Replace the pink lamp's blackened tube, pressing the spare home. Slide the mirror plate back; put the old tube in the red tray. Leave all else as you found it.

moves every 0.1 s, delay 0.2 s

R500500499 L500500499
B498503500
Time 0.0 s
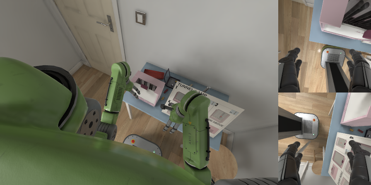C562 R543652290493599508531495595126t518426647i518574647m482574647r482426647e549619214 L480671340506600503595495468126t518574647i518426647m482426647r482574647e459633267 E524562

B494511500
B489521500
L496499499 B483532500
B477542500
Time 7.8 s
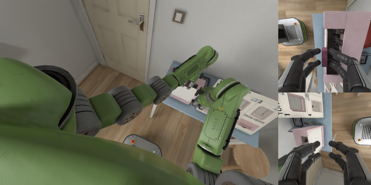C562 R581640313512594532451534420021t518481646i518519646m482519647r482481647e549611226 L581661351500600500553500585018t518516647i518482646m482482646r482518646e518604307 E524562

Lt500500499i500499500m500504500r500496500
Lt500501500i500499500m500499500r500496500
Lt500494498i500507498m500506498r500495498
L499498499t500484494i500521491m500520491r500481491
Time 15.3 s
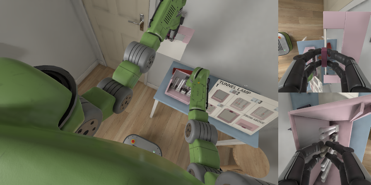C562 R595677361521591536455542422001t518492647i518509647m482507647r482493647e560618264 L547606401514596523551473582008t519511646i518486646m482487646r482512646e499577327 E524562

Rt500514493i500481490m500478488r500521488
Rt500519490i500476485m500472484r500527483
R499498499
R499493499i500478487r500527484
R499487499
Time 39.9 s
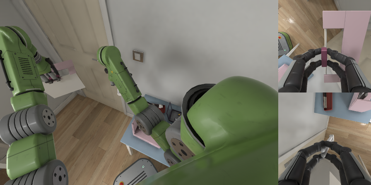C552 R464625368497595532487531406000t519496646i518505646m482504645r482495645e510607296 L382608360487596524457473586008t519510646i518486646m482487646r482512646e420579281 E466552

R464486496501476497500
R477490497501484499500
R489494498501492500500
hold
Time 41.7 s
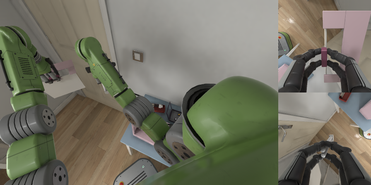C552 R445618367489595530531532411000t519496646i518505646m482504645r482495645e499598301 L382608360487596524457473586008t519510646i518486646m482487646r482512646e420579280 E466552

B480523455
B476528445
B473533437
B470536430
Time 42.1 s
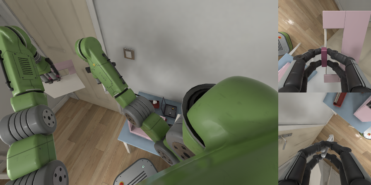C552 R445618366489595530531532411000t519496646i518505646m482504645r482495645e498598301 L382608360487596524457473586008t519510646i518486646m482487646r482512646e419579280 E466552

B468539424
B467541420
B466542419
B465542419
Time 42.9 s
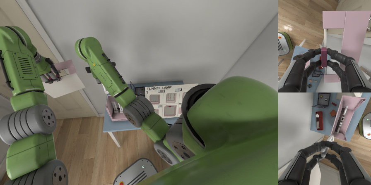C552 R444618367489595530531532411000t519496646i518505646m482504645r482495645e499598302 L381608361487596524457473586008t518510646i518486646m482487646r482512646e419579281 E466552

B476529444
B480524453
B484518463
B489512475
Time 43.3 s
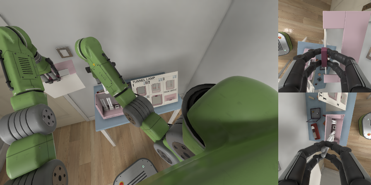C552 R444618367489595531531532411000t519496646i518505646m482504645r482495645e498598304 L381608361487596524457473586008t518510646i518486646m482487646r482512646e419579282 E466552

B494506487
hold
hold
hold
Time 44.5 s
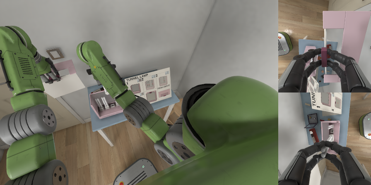C552 R444625368490595530531532410000t519496646i518505646m482504645r482495645e499602302 L382608360487596524457473586008t518510646i518486646m482487646r482512646e420579281 E466552

R497539507500502500500
R497538506500502500500
R497538506500503500500
R497539507500503500500
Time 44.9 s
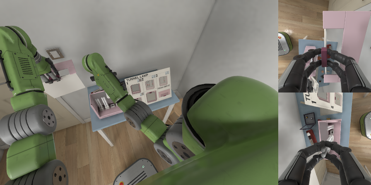C552 R443640371491595529528531409000t519496646i518505646m482504645r482495645e499609302 L382608360487596524457473586008t518510646i518486646m482487646r482512646e420579281 E466552

R497539507500502500500
R496538507500502500500
R497538507
R498532505500501500500
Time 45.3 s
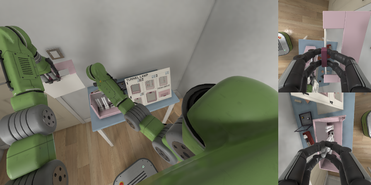C552 R441656374493596529525530408000t519496646i518505646m482504645r482495645e498615303 L382608360487596524457473586008t518510646i518486646m482487646r482512646e420579281 E466552

R500526502
R500520500
R501517499
R501509499
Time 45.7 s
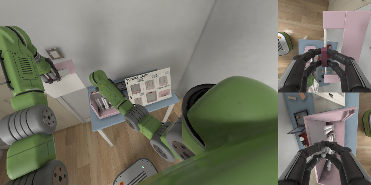C552 R440671376494596528524529407000t519496646i518505646m482504645r482495645e498620304 L382608360487596524457473586008t518510646i518486646m482487646r482512646e420579281 E466552

hold
hold
hold
hold
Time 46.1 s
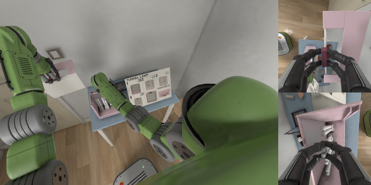C552 R440673377494596528524529407000t519496646i518505646m482504645r482495645e498621304 L382608360487596524457473586008t518510646i518486646m482487646r482512646e420579281 E466552

R502501498500501501500
R502504498500502502500
R502506498500502501500
R502505499500502501500
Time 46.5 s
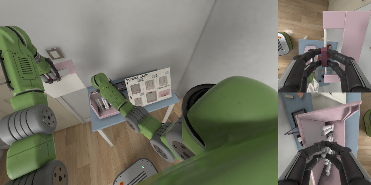C552 R440674376493596528523529407000t519496646i518505646m482504645r482495645e498621303 L382608360487596524457473586008t518510646i518486646m482487646r482512646e420579281 E466552

R501506499
R501507499
R500507500502499501500
R500507500503499501500
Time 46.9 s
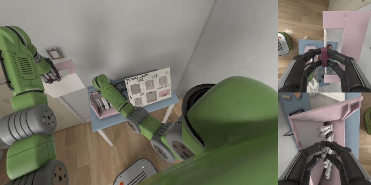C552 R440677376493596528520529407000t519496646i518505646m482504645r482495645e499623303 L382608360487596524457473586008t518510646i518486646m482487646r482512646e420579281 E466552

R500507500503500501500t499522486i500467478m500472482r500528482
R500505500503501501500t499517490i500473484m500479487r500522487
R501505499502500501500t499520489i500470482m500475485r500525485
Rt499522487i500467479m500472483r500528482
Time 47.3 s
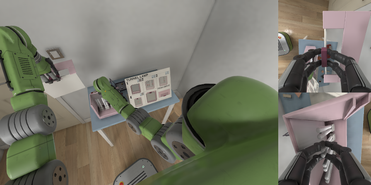C552 R440679377492594532520533408000t519496646i518505646m482504645r482495645e500624302 L382608360487596524457473586008t518510646i518486646m482487646r482512646e420579281 E466552

Rt499525485i500464476m500469480r500531479
R500504499
hold
R500501499
R500498499
R500497499i500464475
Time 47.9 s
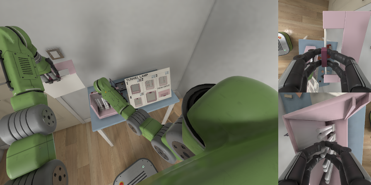C552 R440680378491594533520534408000t519496646i518505646m482504645r482495645e500625302 L381608361487596524457473586008t518510646i518486646m482487646r482512646e419579281 E466552

hold
Rt499524485i500464475
hold
Ri500465476m500470480
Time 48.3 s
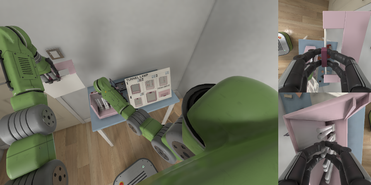C552 R440679377491594533520534408000t519496646i518506647m482504645r482495645e500625301 L382608360487596524457473586008t518510646i518486646m482487646r482512646e420579281 E466552

R500499499t499515490i500475484m500479487r500522487
R500500499t499499497i500495495m500498497r500503497
R500500499502497500500t499487500i500511499m500512501r500489501
R500499499504493500500t499487501i500513500m500513502r500488501
R501498498506491500500i500512502r500489502
R502497498505492501500t500495501
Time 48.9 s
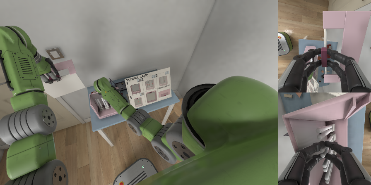C552 R440679377490594534523535409003t519490645i518508645m482509644r482491645e501626301 L382608360487596524457473586008t518510646i518486646m482487646r482512646e420579281 E466552

R501491498503495501500
R501483499 L503498498
R501477497 L511498498500500500500
R503473495 L522498499499501500500
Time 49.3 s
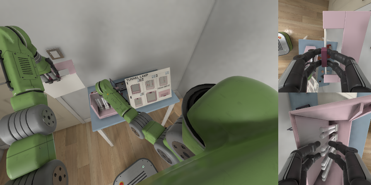C552 R440678377486591538531540414020t518482646i518518647m482517646r482483646e503627298 L382608360487596524457473586008t518510646i518486646m482487646r482512646e420579281 E466552

R504461490 L537497499496502500500
R508450485500501500500 L549495498495502499500
R521448482499505502500 L555495498494503499500
R535454481497510504500 L556495499493503499500
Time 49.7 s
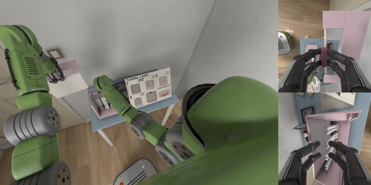C552 R441663374486591539531541414020t519482647i518518647m482518646r482482646e505624297 L393608360488597521459476588008t518510646i518486646m482487646r482512646e427579281 E466552

R550469484493521509500 L557495499492503498500
R559483487489532513500e529500489 L557495499492504498500e514490506
R560492490488535514500 L557496499492504498500
R555494491489531512500e515502495 L555496500493503498500e525478507
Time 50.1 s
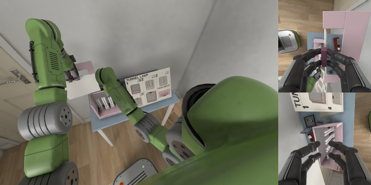C552 R453648368485591537514540409020t519482647i518518647m482518646r482482646e511623293 L413606360490599513461484591008t518510646i518486646m482487646r482512646e435576283 E466552

R542496492492523508500 L549497499494502498500
R529497494495514504500 L540497498496502499500
R514498496497506501500 L525502497
R504499498 L510508497
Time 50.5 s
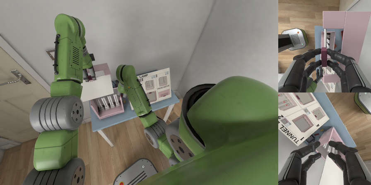C552 R476646364482593531467524409020t519482647i518518647m482518646r482482646e521627287 L437606360493600502466495594008t518510646i518486646m482487646r482512646e447569285 E466552

R500500498 L501507498
hold
hold
hold
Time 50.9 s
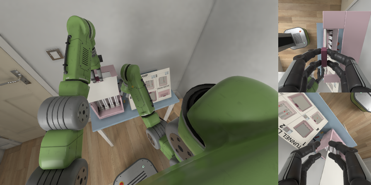C552 R479646364483594530464522409020t519482647i518518647m482518646r482482646e522627288 L442609360493600501466496594008t518510646i518486646m482487646r482512646e448571285 E466552

hold
R500499498
hold
L499499497
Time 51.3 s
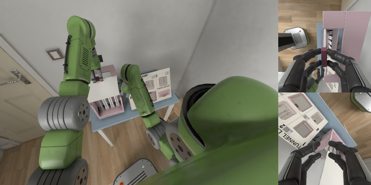C552 R479646364483594530464522409020t519482647i518518647m482518646r482482646e522626287 L442609360494600502466496594008t518510646i518486646m482487646r482512646e448571285 E466552

hold
hold
hold
L499503499500502499500
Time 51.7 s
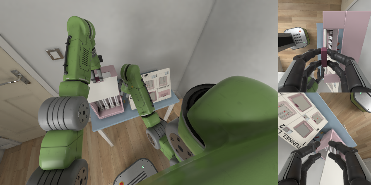C552 R479646364483594529464522409020t519482647i518518647m482518646r482482646e522626287 L442609360494600502466496594008t518510646i518486646m482487646r482512646e449571285 E466552

L499509499499503499500
L498511499499503499500
L499510499
L499508499
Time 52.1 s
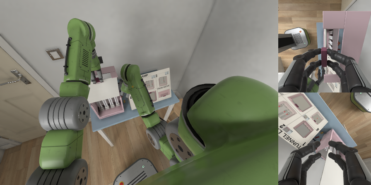C552 R479646364483594530464522409020t519482647i518518647m482518646r482482646e522626287 L442611360495600500469498595008t518510646i518486646m482487646r482512646e448572286 E466552

L501508498
L503505499
L504504499
L501504498501500499500
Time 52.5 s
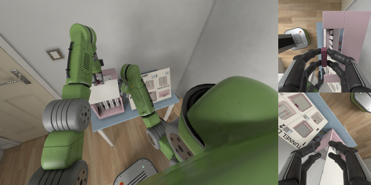C552 R479646364483594529464522409020t519482647i518518647m482518646r482482646e522626287 L442615360495600500470498595008t518510646i518486646m482487646r482512646e448575286 E466552

L497504497501500498500
L495503497501500497500
L495503496501500497500
L497502497501500498500
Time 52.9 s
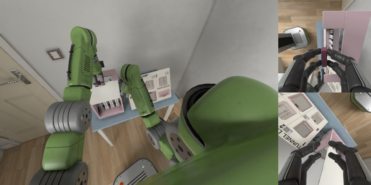C552 R479646364483594529464522409020t519482647i518518647m482518646r482482646e522626287 L442617360497600501470498595008t518510646i518486646m482487646r482512646e448578286 E466552

hold
L500498498
hold
L500500498
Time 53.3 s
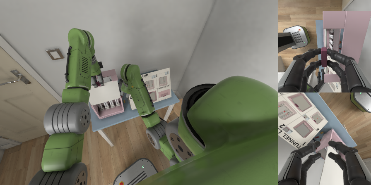C552 R479646364483594530464522409020t519482647i518518647m482518646r482482646e522626287 L441618360499600502470498595008t518510646i518486646m482487646r482512646e447579285 E466552

L498506497
L496512497501500499500
L496519497501500498500
L497525497
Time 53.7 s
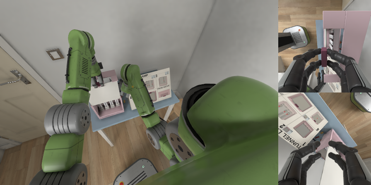C552 R479646364483594530464522409020t519482647i518518647m482518646r482482646e522626287 L440620360499600502470498595008t518510646i518486646m482487646r482512646e446580285 E466552

L499531497
L499535498
L500537498
L500536498
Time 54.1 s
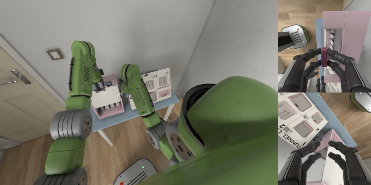C552 R479646364483594530464522409020t519482647i518518647m482518646r482482646e522626287 L440632360501600502470498595008t518510646i518486646m482487646r482512646e445589284 E466552

L500536498
L500536498
L500537498
L500534498
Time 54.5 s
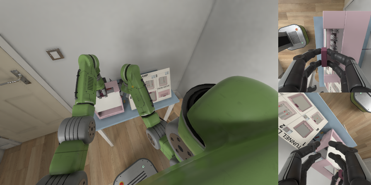C552 R479646364483594530464522409020t519482647i518518647m482518646r482482646e522626287 L440648360501600502470498595008t518510646i518486646m482487646r482512646e445599283 E466552

L500526498
L499517498
L499512498
L500509498
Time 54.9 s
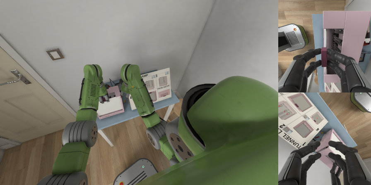C552 R479646364483594530464522409020t519482647i518518647m482518646r482482646e522626287 L440661360500600502470498595008t518510646i518486646m482487646r482512646e446606281 E466552

L500505498
hold
hold
Rt500497500i500503500m500503500r500497500 L500499499500500500500t500479489i500529485m500525488r500476489
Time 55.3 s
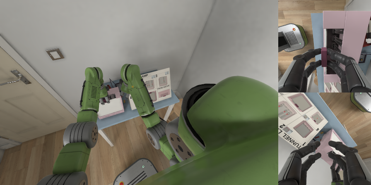C552 R479646364483594530464522409020t519482647i518518647m482518646r482482646e522627288 L439664360500600502470498595008t518510646i518486646m482487646r482512646e446608281 E466552

Rt500492500i500509500m500509500r500491500 L500498499t500493497i500511496m500509497r500492497
Rt500487500i500514500m500514500r500486500 Lt500501500i500500501m500499500r500501500
Rt500483500i500517500m500518500r500483500 Lt500501500i500499500m500499500
Ri500513500r500487500 Lt500501500i500498500m500498500r500501500
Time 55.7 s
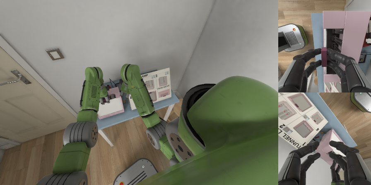C552 R479646364483594530464522409030t519477647i518523647m482522647r482478647e522626288 L440664360500600502470498595009t518511646i518486646m482487646r482513647e446607281 E466552

L500498498t500501499i500498499m500498499r500501499
Rr500496500 L499492498t500506500i500495500m500495500r500505500
L499485498t500514500i500489500m500489500r500513500
L500477497501500500500t500518500i500484500m500484500r500516500
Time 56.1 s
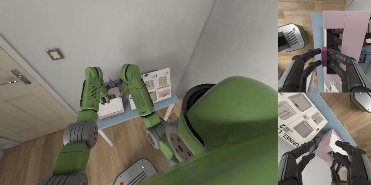C552 R479646364483594530464522409059t519462647i518537647m482537647r482463647e522626288 L440664360500600502470498595014t518514646i518483646m482484646r482515646e446607281 E466552

L501472495503500500500t500518500i500482500m500481500r500519500
L500465492508500501500t500513500r500514500
L500459489513500502500
L501456488515500502500i500497500
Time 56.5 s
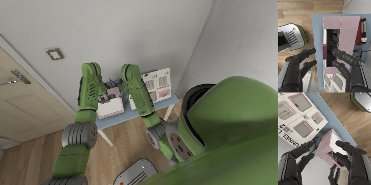C552 R479646364483594529464522409059t519462647i518538647m482538646r482462647e522626287 L440654359500600506470494595050t518533646i518467647m482467646r482532647e446606280 E466552

L501457488515500502500
L501466490511500501500
L500477494507500500500
L500488497503500500500
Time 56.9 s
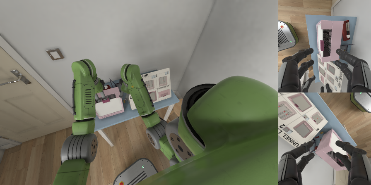C552 R479646364483594529464522409059t519462647i518538647m482538646r482462647e522626288 L440636356497596528470473592060t518538647i518462646m482462646r482538647e447610271 E466552

hold
L500499499
hold
hold
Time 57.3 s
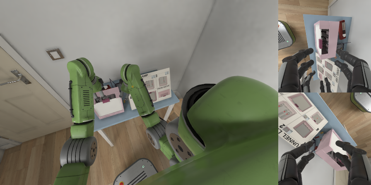C552 R479646364483594529464522409059t519462647i518538647m482538646r482462647e522626288 L440632355497595531470469590060t518538647i518462646m482462646r482538647e447611268 E466552

hold
hold
hold
hold
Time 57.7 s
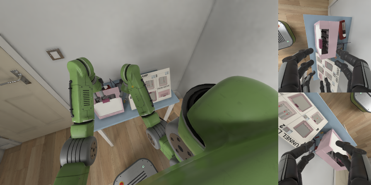C552 R479646364483594530464522409059t519462647i518538647m482538646r482462647e522627288 L440632355497595531470469590060t518538647i518462646m482462646r482538647e447611268 E466552

hold
hold
hold
hold
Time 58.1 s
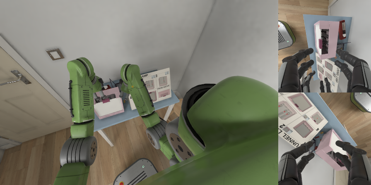C552 R479646364483594530464522409059t519462647i518538647m482538646r482462647e522626288 L440632355497595531470470590060t518538647i518462646m482462646r482538647e447611268 E466552

hold
hold
hold
hold
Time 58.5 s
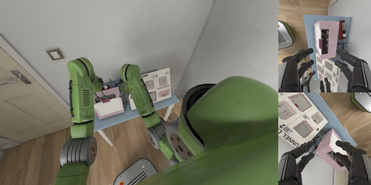C552 R479646364483594530464522409059t519462647i518538647m482538646r482462647e522627288 L440632355497595531470469590060t518538647i518462646m482462646r482538647e447611268 E466552

done
